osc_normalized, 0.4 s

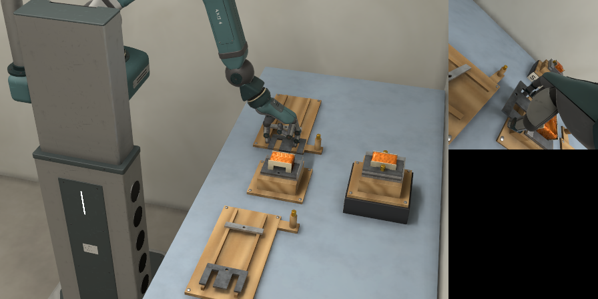R 88 -500 77, 2 -2 -100, 0 -100 2, 39, tips 15 10 124, 15 84 125, 6 44 63. Base. Camera -1383 -782 1082, 79 24 -57, 29 -96 0

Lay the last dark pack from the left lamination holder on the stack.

[-0.032, -0.008, -0.027, 0.004, 0.009, -0.004, 0.52, 0.000, 0.000, 0.000, 0.000, 0.000, 0.000, 0.000, 0.000, 0.000, 0.000, 0.000, 0.000]
